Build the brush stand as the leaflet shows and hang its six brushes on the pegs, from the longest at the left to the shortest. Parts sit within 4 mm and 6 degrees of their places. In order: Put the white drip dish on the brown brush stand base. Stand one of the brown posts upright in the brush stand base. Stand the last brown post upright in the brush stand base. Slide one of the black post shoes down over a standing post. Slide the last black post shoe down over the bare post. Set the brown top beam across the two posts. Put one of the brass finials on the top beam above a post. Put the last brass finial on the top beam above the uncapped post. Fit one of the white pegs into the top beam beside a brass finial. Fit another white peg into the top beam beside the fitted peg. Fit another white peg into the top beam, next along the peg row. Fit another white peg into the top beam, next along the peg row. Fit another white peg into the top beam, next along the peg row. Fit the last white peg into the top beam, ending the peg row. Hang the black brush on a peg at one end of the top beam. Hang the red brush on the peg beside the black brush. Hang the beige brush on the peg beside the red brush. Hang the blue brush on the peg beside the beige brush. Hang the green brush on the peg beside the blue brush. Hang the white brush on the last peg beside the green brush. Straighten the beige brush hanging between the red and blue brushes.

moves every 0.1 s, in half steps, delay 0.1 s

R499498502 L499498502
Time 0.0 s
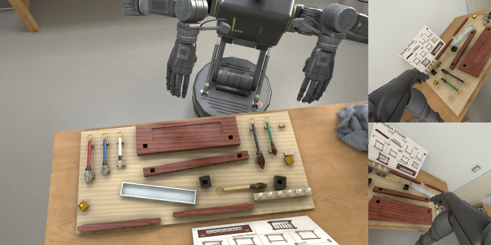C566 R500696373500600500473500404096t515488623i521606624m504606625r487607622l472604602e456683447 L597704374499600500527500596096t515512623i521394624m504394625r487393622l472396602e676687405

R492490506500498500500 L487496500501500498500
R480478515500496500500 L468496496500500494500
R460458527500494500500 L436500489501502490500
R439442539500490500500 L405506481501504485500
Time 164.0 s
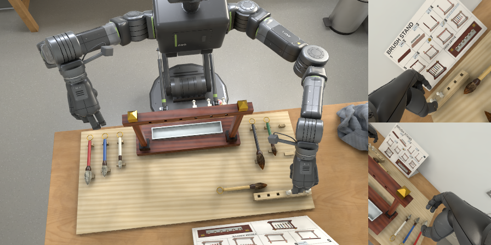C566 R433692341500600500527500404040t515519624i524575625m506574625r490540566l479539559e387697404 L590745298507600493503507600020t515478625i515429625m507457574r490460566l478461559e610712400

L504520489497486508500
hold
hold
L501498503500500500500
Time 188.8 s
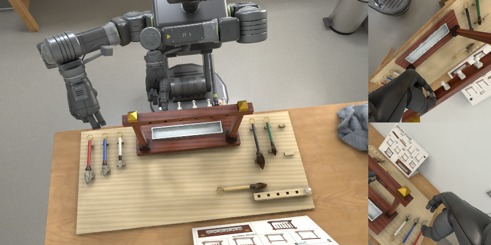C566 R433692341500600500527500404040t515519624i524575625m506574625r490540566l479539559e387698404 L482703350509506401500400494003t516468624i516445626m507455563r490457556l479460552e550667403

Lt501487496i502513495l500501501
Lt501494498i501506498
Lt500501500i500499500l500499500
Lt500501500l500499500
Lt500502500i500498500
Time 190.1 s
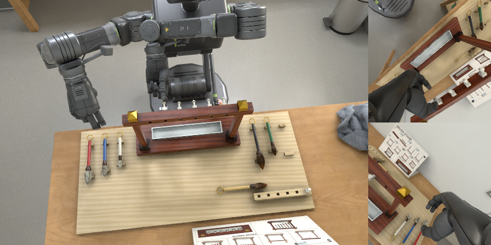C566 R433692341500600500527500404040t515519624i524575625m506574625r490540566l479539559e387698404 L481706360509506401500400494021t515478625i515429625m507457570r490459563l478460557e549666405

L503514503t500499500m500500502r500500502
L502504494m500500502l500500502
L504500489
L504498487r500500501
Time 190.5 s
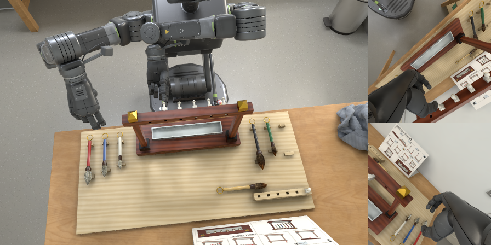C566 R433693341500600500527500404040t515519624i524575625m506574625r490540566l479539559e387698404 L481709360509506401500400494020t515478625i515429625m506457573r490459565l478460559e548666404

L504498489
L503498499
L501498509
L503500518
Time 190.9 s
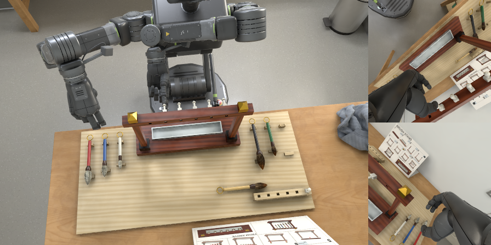C566 R433693341500600500527500404040t515519624i524575625m506574625r490540566l479539559e387698404 L482709359509506401500400494020t515478625i515429625m506457574r490459566l478460559e549667404

L508504521499500502500
L525520525502498507500
L547534528502496513500
L577550528506492521500
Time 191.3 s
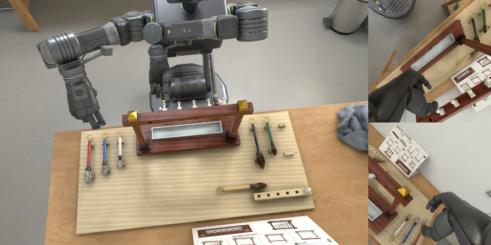C566 R433692341500600500527500404040t515519624i524575625m506574625r490540566l479539559e387697404 L484711363509507401503400493020t515478625i515429625m506457574r490459566l478460559e550666404

L599558525506490527500e595516485
L616554520508486532500
L623546516510482535500
L626534508513480538500
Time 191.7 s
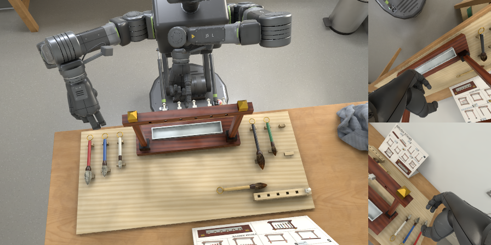C566 R433692341500600500527500404040t515519624i524575625m506574625r490540566l479539559e387697404 L504722367515513402522403490020t515478625i515429625m506457574r490459566l478460559e568669401

L626526500513478538500
L626516494515474539500e651552542
L626510489515470539500e647556557
L625504485515466539500e633558570
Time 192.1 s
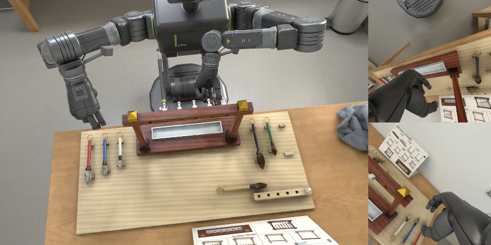C566 R433692341500600500527500404040t515519624i524575625m506574625r490540566l479539559e387698404 L528728366525527407547413487020t515478625i515429625m506457574r490459566l478460559e597679405

L623502480515464537500e618560575
L623498473515462537500
L620496468513458536500
L618496461514454534500
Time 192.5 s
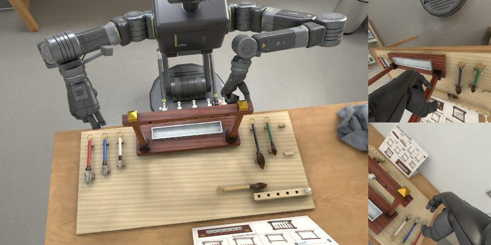C566 R433692341500600500527500404040t515519624i524575625m506574625r490540566l479539559e387698404 L552729362537544418570429494020t515478625i515429625m506457574r490459566l478460559e621690419

L615494458512452534500
L609496452512450534500
L606496449511446531500e519520525
L600500440509442530500e507506511
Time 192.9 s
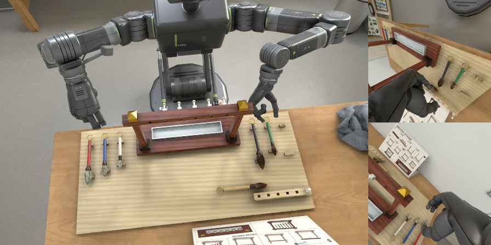C566 R433692341500600500527500404040t515519624i524575625m506574625r490540566l479539559e387698404 L575729354549560437583447513020t515478625i515429625m506457574r490459566l478460559e631699430

L595500437508440528500e499504496
L585504434504440527500e493504483
L576508430502438526500
L569512426498436525500
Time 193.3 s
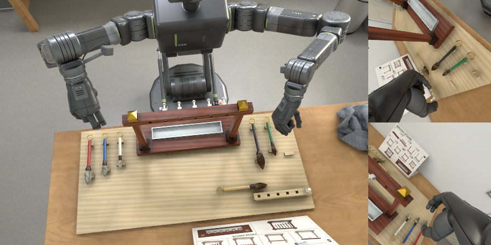C566 R433692341500600500527500404040t515519624i524575625m506574625r490540566l479539559e387698404 L593731342556573462581461544020t515478625i515429625m506457574r490459566l478460559e631701430

L562516422496434524500
L552520418492434525500
L542524417490434524500
L532528416486436523500e462506443
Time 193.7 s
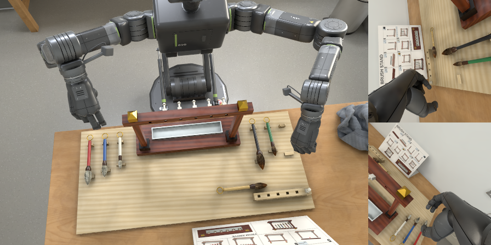C566 R434692341500600500527500404040t515519624i524575625m506574625r490540566l479539559e387697404 L605735328554583485559475577020t515478625i515429625m506457574r490459566l478460559e627702422

L524534415483438520500e456504441
L514536414481438519500
L506540413479440520500
L498544417477444520500
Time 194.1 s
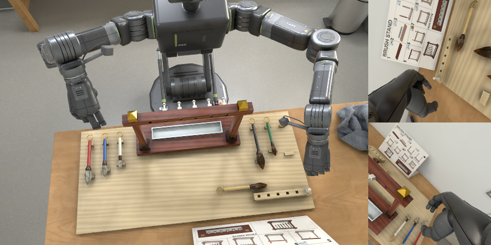C566 R434692341500600500527500404040t515519624i524575625m506574625r490540566l479539559e387697404 L610742312545589498524490596020t515478625i515429625m506457574r490459566l478460559e619703411

L494542424475450517500
L490534440479462512500
L490522459485474508500
L492510479491486503500
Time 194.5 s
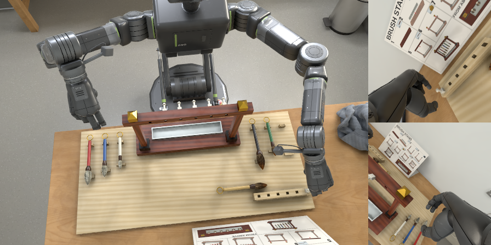C566 R433693341500600500527500404040t515519624i524575625m506574625r490540566l479539559e387697405 L609751298535594499494503600020t515478625i515429625m506457574r490459566l478460559e610708401

hold
hold
hold
hold
hold
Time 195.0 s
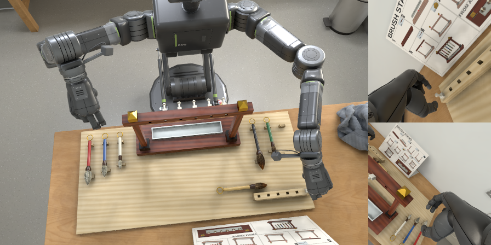C566 R433692341500600500527500404040t515519624i524575625m506574625r490540566l479539559e387697405 L608751296534594498490506599020t515478625i515429625m506457574r490459566l478460559e607709399

L499498502
L497498501
hold
hold
hold
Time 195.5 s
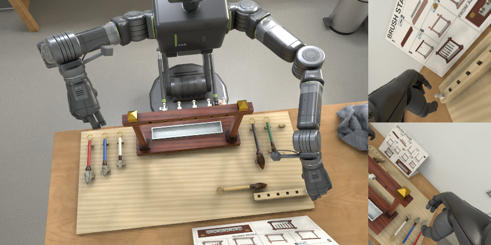C566 R433692341500600500527500404040t515519624i524575625m506574625r490540566l479539559e387697405 L608752296534594498490506599020t515478625i515429625m506457574r490459566l478460559e607709399

L501522504t500497500i500503500
L501546504t500494500i500505500
L501552504i500505500e503520499
L501534503t500495500i500505500
L501516503498500499500t500495500i500505500
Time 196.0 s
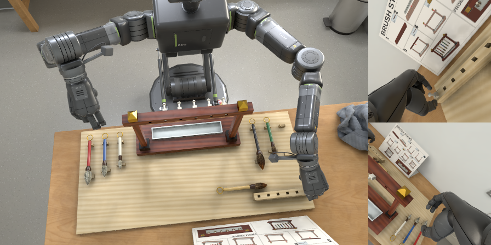C566 R433693341500600500527500404040t515519624i524575625m506574625r490540566l479539559e387698404 L608759296534594498490506599013t515473625i515432626m506457574r490459566l478460559e607712399

L499506502i500505500
L499502502t499496500i500506500
Lt499500500i500506500
Li501506500
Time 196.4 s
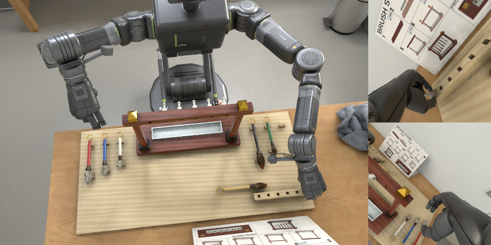C566 R433692341500600500527500404040t515519624i524575625m506574625r490540566l479539559e387698404 L608761296535594497490507599006t515469625i516438626m506457574r490459566l478460559e608713399

Li501506500
Lt501500500i501507500
Lt501495499i501505498
Lt501489497i501509496m500500498r500500498l501500499
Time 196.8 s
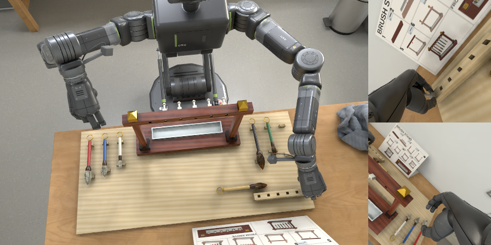C566 R433692341500600500527500404040t515519624i524575625m506574625r490540566l479539559e387698404 L608761296535594497490507599005t514470625i516443627m506457574r490459566l478460559e608713399

Lt501485496i502513494m500500497r500500497l501500497
Lm500500497
Lt502487496i503514495m500500497r500500497
Li502513495m500500497r500500497l501499498
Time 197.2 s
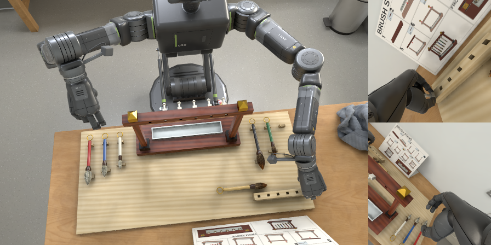C566 R433692341500600500527500404040t515519624i524575625m506574625r490540566l479539559e387698404 L608761296535594497490507599001t514467624i516444626m506456572r490459563l479460557e608713399

L501496503m500500497l501499498
L501492503m500500497r500500497l500499498
L501482503
L501470503t502492498i502509497m500500497r500499497l500500498
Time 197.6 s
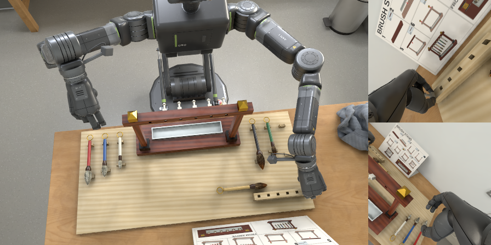C566 R433693341500600500527500404040t515519624i524575625m506574625r490540566l479539559e387698404 L608761296535594497490507599001t514466624i516444626m506456568r490459560l479459554e608713399

L501460504498502499500t501495499i501506498m500500497
L498452506498506499500m500499498l500499499
L494438511494514498500r500499500
L488420517491524497500m500500501
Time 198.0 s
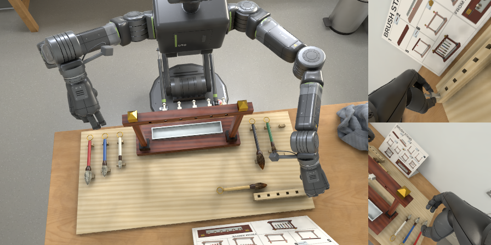C566 R433692341500600500527500404040t515519624i524575625m506574625r490540566l479539559e387698404 L608754296535594496492508599003t515468624i516444626m506456565r490459558l479459552e608710399

L480404527485536493500e544466546
L472388535480546491500e551464557
L463384542474548489500t501493498i501507498l501501501e551468561
L453384546472548489500t501492498i501508498m500500499l500501500
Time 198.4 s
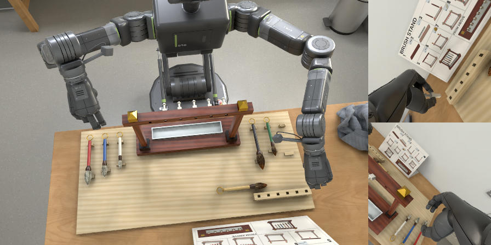C566 R433692341500600500527500404040t515519624i524575625m506574625r490540566l479539559e387698404 L604737300536591480514516598003t515468625i516444625m506456566r490458558l478458553e616704408

L445390551470544488500t501490497i501509497r499499499l500500499
L436394553468542487500t501489497i502511496m500499498
L427398556466540487500t501488496i502512495m500499498r500499498
L420404558465536486500t502487496i502513495
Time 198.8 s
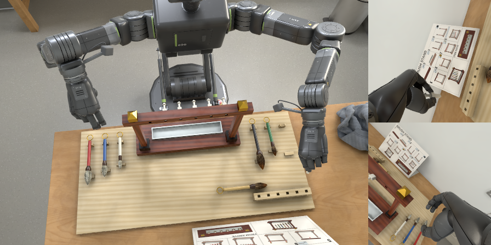C566 R433692341500600500527500404040t515519624i524575625m506574625r490540566l479539559e387697404 L594715308533581451543533584002t515467624i516444626m506456565r490457557l478459552e625701419

L412412561465532486500r500500499l500500499e516490533
L407420564465530486500m500500499e511488525
L401426564465526484500
L396430565466524482500
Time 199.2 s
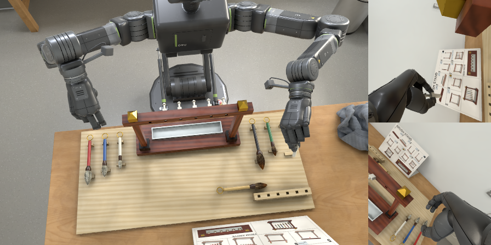C566 R433693341500600500527500404040t515519624i524575625m506574625r490540566l479539559e387698404 L577697319527563427564545563002t515467624i516444625m506455563r490457556l478459551e629699426

L390438565466522482500t502489497i502510497
L388446564466520480500t501490497i501509497
L384454565465516480500t501491497i501508497e475478473
L382460564465514480500t501493498i501507497
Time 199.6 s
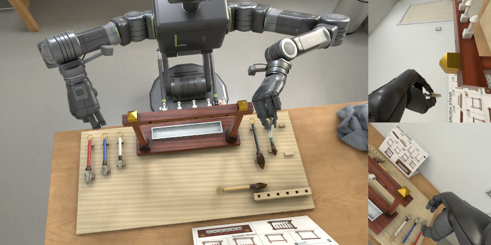C566 R433692341500600500527500404040t515519624i524575625m506574625r490540566l479539559e387698404 L556684330521541412578548541003t515467624i516444626m506455563r490457556l478459551e627697425

L378466563467514479500t501494499i501506498m500500501r500500501l501500501
L376472562468512477500m500501502
L374480561468510475500r500501502l501500502e433464442
L372488561470510475500m500501502e421462440
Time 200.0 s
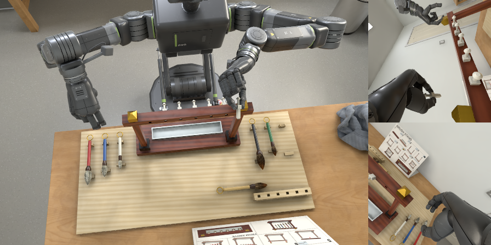C566 R433692341500600500527500404040t515519624i524575625m506574625r490540566l479539559e387698404 L533677342517518403587543523003t515467624i516443626m506455564r490457557l478459552e619692416

L371498558470508475500e408456442
L372506556471506473500
L371520552472506472500
L373532546473506472500e378474449
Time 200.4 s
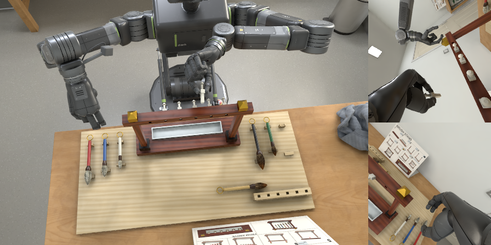C566 R433693341500600500527500404040t515519624i524575625m506574625r490540566l479539559e387698404 L507675353513495401594531511002t515467625i516443626m506456565r490458558l478459553e602683405

L380548538475504473500e375480456
L387566528475504473500
L402582516479502474500
L424594500482502477500e406534465
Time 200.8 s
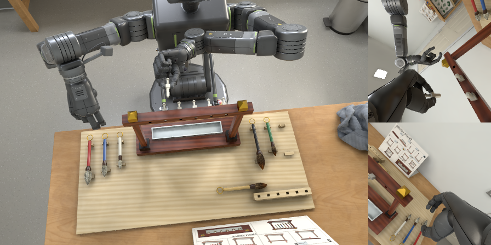C566 R433692341500600500527500404040t515519624i524575625m506574625r490540566l479539559e387698404 L483683360507476403599514504002t515467625i516443626m506456565r490458558l478459553e578679396

L448590491487502483500e429534474
L468574487492502487500
L485546493
L496522499499500497500
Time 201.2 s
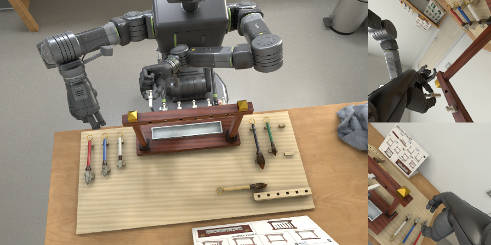C566 R433692341500600500527500404040t515519624i524575625m506574625r490540566l479539559e387697404 L470700359503466406600502503002t515467625i516443626m506456565r490458558l478459553e564685391

hold
L502496501
L502496501
Li501506498l501501500
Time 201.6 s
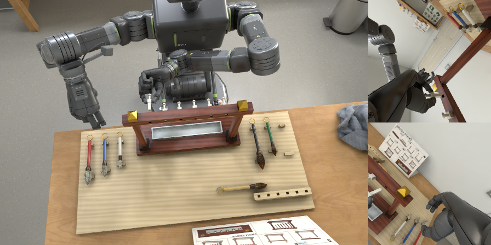C566 R433692341500600500527500404040t515519624i524575625m506574625r490540566l479539559e387697404 L469703358503466406600500503002t515467625i516443626m506456565r490458558l478459553e563687390

hold
hold
Ll501501500
Lt501494498
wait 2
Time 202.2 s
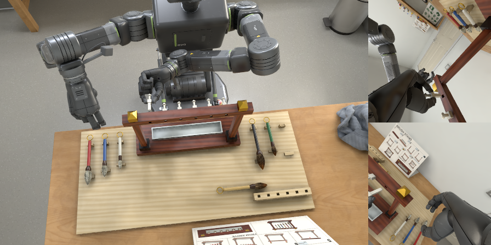C566 R433693341500600500527500404040t515519624i524575625m506574625r490540566l479539559e387697404 L469703358503466406600500503002t515467624i516443626m506456565r490458558l479460553e563687390

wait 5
L503498503
hold
hold
hold
L502496501500498500500
L499496496501492503500e487514494
L498496493501490504500e487524489
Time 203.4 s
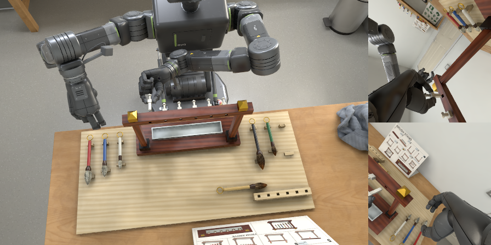C566 R433692341500600500527500404040t515519624i524575625m506574625r490540566l479539559e387697404 L470703358504466406600500504002t515467624i516443626m506456565r490458558l479460553e563687390

L499498491e494530487
L503496492e503520492
L505498491
L506496489
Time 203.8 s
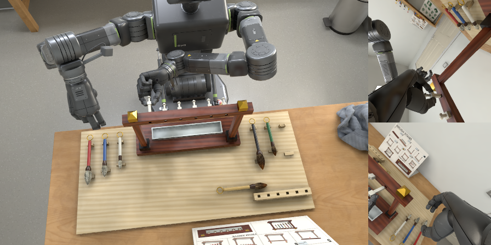C566 R433693341500600500527500404040t515519624i524575625m506574625r490540566l479539559e387698404 L469703356508467406600502508002t515467624i516443626m506456565r490458558l479460553e561692388

L504498489
L503498491
L504498489
L504498489
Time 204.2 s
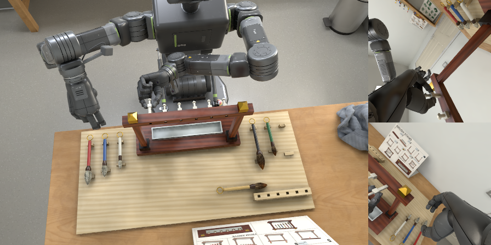C566 R433692341500600500527500404040t515519624i524575625m506574625r490540566l479539559e387698404 L470703354508466406600502507002t515467624i516443626m506456565r490458558l479460553e563692388

L504498489
L503498491
L503498491
L503498491
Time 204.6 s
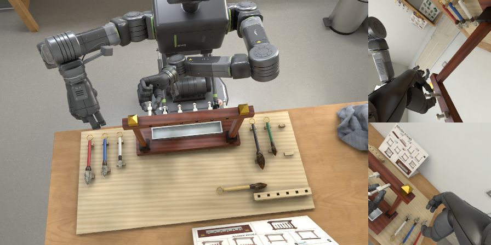C566 R433693341500600500527500404040t515519624i524575625m506574625r490540566l479539559e387698404 L470703351508466406600502508002t515467624i516443626m506456565r490458558l479460553e564693388

L503496491
L503496491
hold
hold
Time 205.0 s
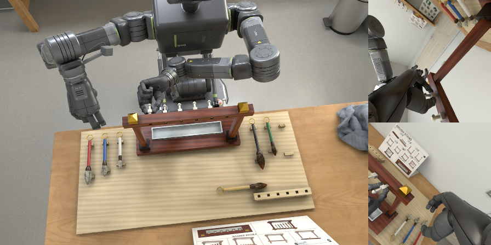C566 R433692341500600500527500404040t515519624i524575625m506574625r490540566l479539559e387698404 L470703349508466406600502508002t515467624i516443626m506456565r490458558l479460553e564693387

hold
hold
Ll500501501
Lt500497499i500503499l500501500
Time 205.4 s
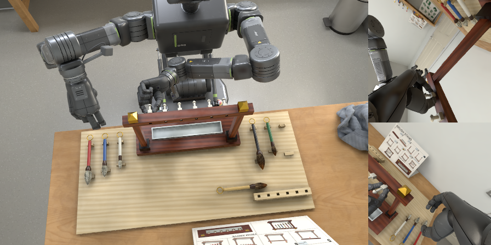C566 R433692341500600500527500404040t515519624i524575625m506574625r490540566l479539559e387698404 L470703349508466406600502507002t515467624i516443626m506456565r490458558l479460553e564694387

Lt500501500i500499500l500499500
Ll500499500
Lt500502500i500498500
Lt500502500i500498500
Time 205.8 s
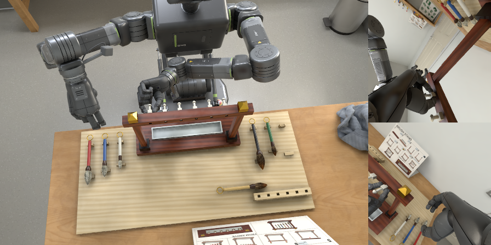C566 R433692341500600500527500404040t515519624i524575625m506574625r490540566l479539559e387698404 L470703349508466406600502507004t515468624i516442626m506456566r490458558l478460553e564694387

L502498507t500504500i499497500l501500500
L500498519t500509500i499490500m500501503r500501503l500500502
L497498535t500509500i499489500m500501505r500501505e487492502
L491498547t500506500m500500504
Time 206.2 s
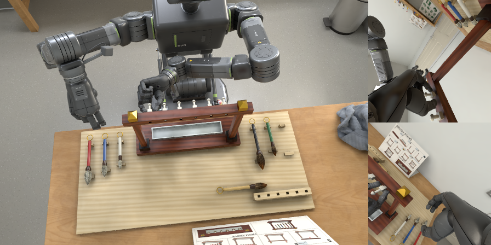C566 R433693341500600500527500404040t515519624i524575625m506574625r490540566l479539559e387698404 L470703351508467406600502507013t515474624i515436626m507457567r490459560l478460554e564694387

L483498551t501501500m500499504r500501504l500500502e470510496
L473498542m500499503r500500502e468530489
L471498524t500499500r500500502e471544486
L478498509m500500502r500500502l501500502e478540489
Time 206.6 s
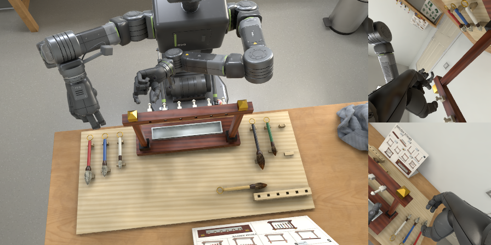C566 R433692341500600500527500404040t515519624i524575625m506574625r490540566l479539559e387697404 L466703359508467406600502507020t515477624i515429626m507456572r490460564l478460557e559695387

L487498500e491534491
L498496493m500500502e500526494
L501498490l500500501e506524494
L504496489e508524494
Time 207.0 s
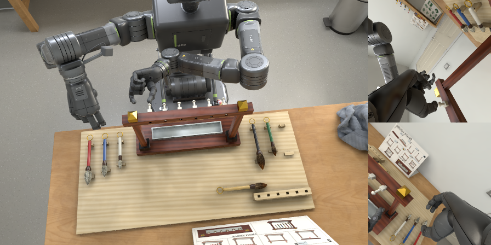C566 R433693341500600500527500404040t515519624i524575625m506574625r490540566l479539559e387698404 L464703358508467406600502508019t515477624i515429626m507456574r490460566l479460558e557702385

L503498491e508526494
L503496499l500501501e504526495
L501498509e499524496
L500498519e495524496
